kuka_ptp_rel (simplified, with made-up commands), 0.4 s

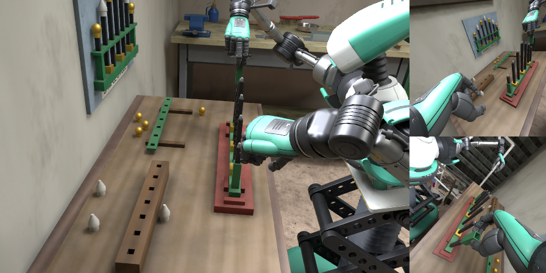R joints 112 57 -56 97 125 -99 -35, 455 -189 279, 0 0 -100, 0 100 0, 16, tips 15 31 124, 24 61 125, 7 61 125, -10 43 56, -22 41 51. L joints 121 100 -70 102 132 -82 -13, 419 387 278, 3 -42 -91, -84 48 -25, 13, tips 15 -27 124, 15 -67 126, 6 -44 74, -10 -40 66, -21 -39 60. Torso joints 130. Base. Camera 497 935 615, 5 -88 -48, -100 -8 5

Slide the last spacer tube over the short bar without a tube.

R: PTP_REL {A1 -1.14, A2 1.03, A3 0.11, A4 1.60, A5 -0.10, A6 0.94, A7 -0.19}
R: GRIP(0.4)
L: PTP_REL {A1 0.05, A2 0.10, A3 0.04, A4 0.09, A5 0.04, A6 -0.03, A7 0.02}
L: GRIP(12.5)
